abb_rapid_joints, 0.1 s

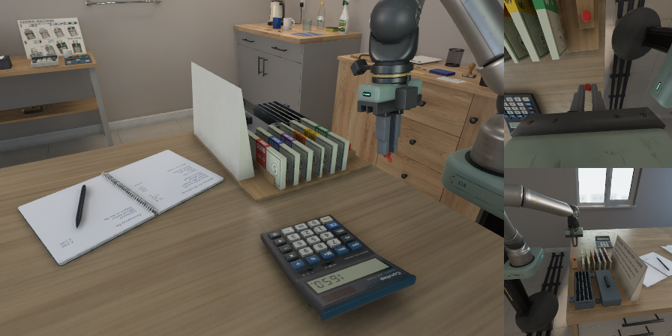R joints -105 -41 -89 118 -35 64 119, 440 -20 79, 0 17 -99, -100 -2 0, 12. Torso joints 463. Base. Camera 913 376 350, -37 -79 -49, -90 44 -1
MoveAbsJ [-104.5,-40.9,-89.5,118.3,-35.4,64.0,119.3], vmax, fine, tool0;
g_MoveTo 12.0;
Set_torso [463.4];
Set_base [0.0,0.0,0.0];

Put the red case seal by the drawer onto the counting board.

MoveAbsJ [-104.9,-36.0,-92.1,118.1,-39.1,66.3,119.1], vmax, fine, tool0;
g_MoveTo 0.3;
